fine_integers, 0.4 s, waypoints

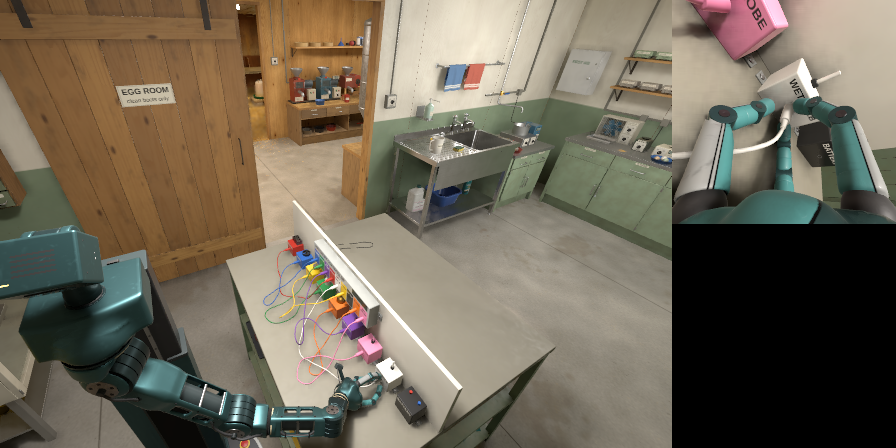R 228 654 888, -3 98 -21, 86 14 49, 27, tips 0 -22 153, 19 11 152, -19 11 153. Base. Camera 654 217 1943, -71 42 -56, 49 87 3
22793,65391,88813,-9920,-17889,-14137,2654,0,-2168,15262,1857,1072,15243,-1869,1079,15266,0,0,0

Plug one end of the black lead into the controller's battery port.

22858,52741,96259,-11430,-19738,-12450,2716,0,-2223,15260,1847,1057,15295,-1916,1148,15264,5,0,7
